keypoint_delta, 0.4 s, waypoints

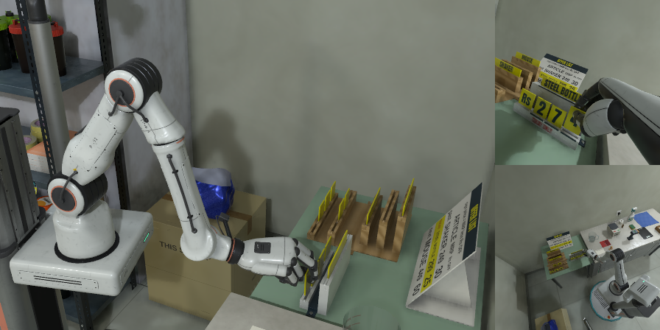R 147 911 1080, 55 81 19, 83 -52 -21, 0, tips 27 80 166, 30 100 179, 5 90 182, -14 54 84, -30 54 77. Base. Camera 1849, 0 48 88, 100 -1 0

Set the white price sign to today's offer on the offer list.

R501503500500500500500500500t499504498i500494499m500496498r500499501l501500500 B500500500
